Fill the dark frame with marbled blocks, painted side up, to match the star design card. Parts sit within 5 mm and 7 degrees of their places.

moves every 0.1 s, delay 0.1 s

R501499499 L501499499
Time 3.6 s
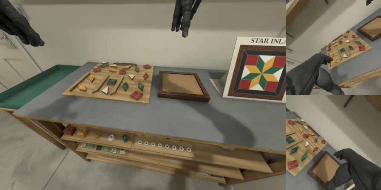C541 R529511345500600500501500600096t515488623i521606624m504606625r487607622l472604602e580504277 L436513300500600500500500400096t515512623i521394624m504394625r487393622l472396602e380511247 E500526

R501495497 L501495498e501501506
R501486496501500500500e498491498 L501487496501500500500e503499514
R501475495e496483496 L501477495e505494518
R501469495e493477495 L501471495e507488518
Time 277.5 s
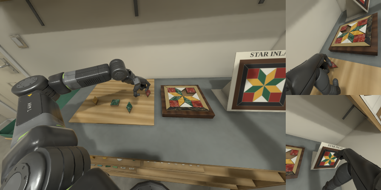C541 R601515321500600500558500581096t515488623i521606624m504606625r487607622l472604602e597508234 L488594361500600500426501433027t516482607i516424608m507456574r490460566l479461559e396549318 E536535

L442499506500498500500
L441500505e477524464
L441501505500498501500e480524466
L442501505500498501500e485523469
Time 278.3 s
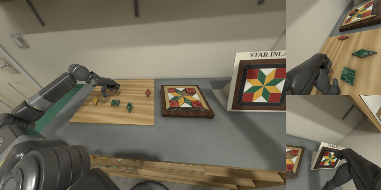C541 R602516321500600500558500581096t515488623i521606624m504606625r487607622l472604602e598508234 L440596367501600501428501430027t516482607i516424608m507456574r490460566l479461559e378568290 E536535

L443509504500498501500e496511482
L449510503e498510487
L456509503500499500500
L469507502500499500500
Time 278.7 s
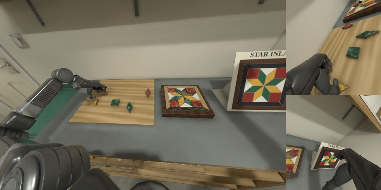C541 R602515321500600500558500581096t515488623i521606624m504606625r487607622l472604602e598508234 L417600369500600500430500428027t516482607i516424608m507456574r490460566l479461559e376572282 E536535

L479505501
L491501500
hold
L501498499
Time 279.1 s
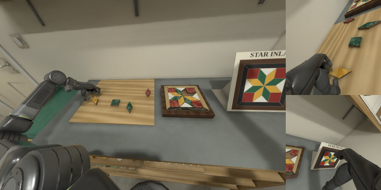C541 R602515321500600500558500581096t515488623i521606624m504606625r487607622l472604602e598508234 L407602369501600500431501428027t516482607i516424608m507456574r490460566l479461559e376573280 E536535

hold
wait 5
L502499499
hold
hold
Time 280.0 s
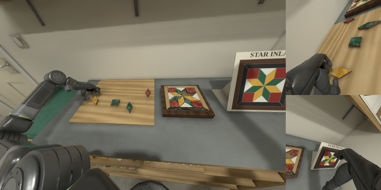C541 R602515321500600500558500581096t515488623i521606624m504606625r487607622l472604602e598508234 L407602369500600500431500428027t516482607i516424608m507456574r490460566l479461559e376573280 E536535

hold
L503501497
L505505495
L505510494
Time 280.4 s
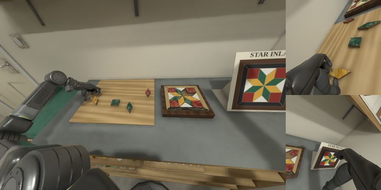C541 R602515321500600500558500581096t515488623i521606624m504606625r487607622l472604602e598508234 L408603369500600500431500428027t516482607i516424608m507456574r490460566l479461559e376573280 E536535

L504514495
L503513496
L502509498
L501504499
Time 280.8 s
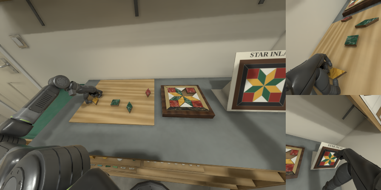C541 R602515321500600500558500581096t515488623i521606624m504606625r487607622l472604602e598508234 L410608367500600500431500428027t516482607i516424608m507456574r490460566l479461559e375574278 E536535

hold
L500499499
Lt500497500i500503500
Lt501495500i501505500
Li501505500
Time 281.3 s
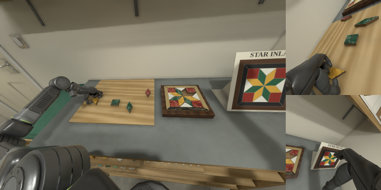C541 R602515321500600500558500581096t515488623i521606624m504606625r487607622l472604602e598508234 L410609367500600500431500428025t516481607i516426608m507456574r490460566l479461559e375575277 E536535

Lt500497500i500505500
Li500505500
Lt500501500i500501500
Lt500499499i501503499m500500499r500500499l500500499
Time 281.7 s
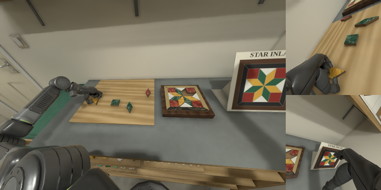C541 R602515321500600500558500581096t515488623i521606624m504606625r487607622l472604602e598508234 L410609367500600500431500428019t517478607i517431608m507456574r490460566l479461559e375575277 E536535

Lt500494498i501507497m500500497r500500497l500500497
L500498499t501490497i502510496
L500491499m500500497r500500497l501500497e501501503
L503484499t501489497i502512496m500500497r500500497e501500504
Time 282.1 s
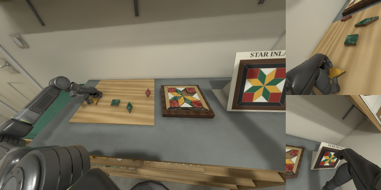C541 R602515321500600500558500581096t515488623i521606624m504606625r487607622l472604602e598508234 L409609367500600500431500428018t517477607i517432607m507456571r490460563l479461557e375575277 E536535

L514478500500501501500m500500497l501499498e501496508
L527477499500503501500m500500497r500500497l500499498e502494513
L542479500500504500500t501489496m500500497l500500498
L552483499499506500500m500500497r500499497l500500498
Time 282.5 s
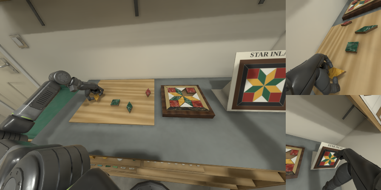C541 R602515321500600500558500581096t515488623i521606624m504606625r487607622l472604602e598508234 L416601367500600500429500429018t517477607i517432608m507456567r490460560l479460554e376573280 E536535

L558487499499507500500
L559489499500507499500m500500497r500499498l500499498
L558490499500507499500
L558491499500508499500
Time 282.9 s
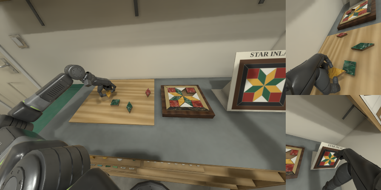C541 R602515321500600500558500581096t515488623i521606624m504606625r487607622l472604602e597508234 L439596368500600500423500436018t518477607i517432608m507456564r490459557l478459552e378567290 E536535

L558492499499509500500m500499499r499499499l500499499
L558492499499509500500
L558493499499509499500
L558494499499509499500
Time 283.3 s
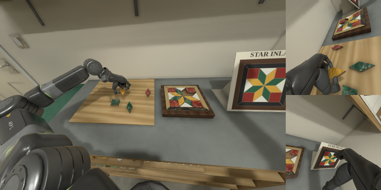C541 R602515321500600500558500581096t515488623i521606624m504606625r487607622l472604602e597508234 L463593368499600498416498446018t518477607i517432608m507455562r490458556l478458551e384558304 E536535

L558495499499510499500
Re499499501 L557495499499511499500e534475533
L558496499499511499500e538474532
L558495499499511499500
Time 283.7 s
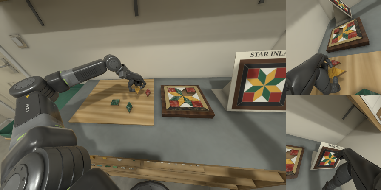C541 R601515321500600500558500581096t515488623i521606624m504606625r487607622l472604602e597508234 L486592368500600496409498459018t518477607i517432608m507455562r490458556l478458551e396549318 E536535

L558498498498511500500
L558498499497512500500
L558500499497512500500
L558501499497512499500e555494521
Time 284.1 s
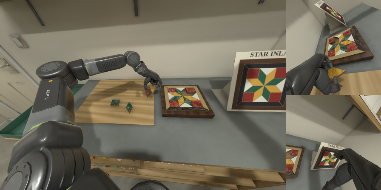C541 R601515321500600500558500581096t515488623i521606624m504606625r487607622l472604602e597508234 L510592367498600492403496475018t518477607i517432608m507455562r490458556l478458551e415541330 E536535

L558502499497513500500e559495517
L557502500497513500500
L558504499497513501500
L557506499496513501500
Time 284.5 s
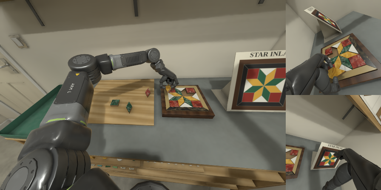C541 R601515321500600500558500581096t515488623i521606624m504606625r487607622l472604602e597508234 L533593368496599487400495493018t518477607i517432608m507455562r490458556l478458551e439539338 E536535

L552507499497511501500
L544507499498509501500
L530505499499505500500t499489495r500499500
L519503498500503500500
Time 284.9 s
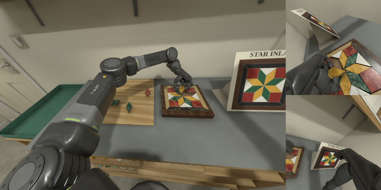C541 R601516321500600500558500581096t515488623i521606624m504606625r487607622l472604602e596508234 L553596367492598484401493509018t518477608i517432608m507455562r490458556l478458551e466545339 E536535

L508501499
hold
L499499500
hold
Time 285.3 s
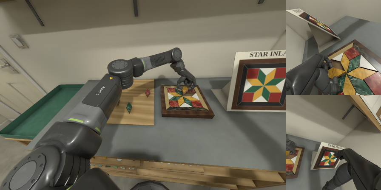C541 R601515320500600500558500581096t515488623i521606624m504606625r487607622l472604602e597508234 L557597367492598484401493510018t517477607i517432608m507455562r490457556l478458550e473546337 E536535

hold
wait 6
L499500499499498500500
L499501499499497500500
L499504499499497501500
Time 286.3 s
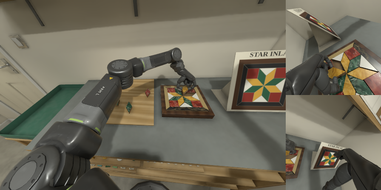C541 R601515321500600500558500581096t515488623i521606624m504606625r487607622l472604602e597508234 L557598368492598483401493508018t517477607i517432608m507455562r490457556l478458550e473547337 E536535

L500506499
L501506501
L502503503500501500500
L503500504
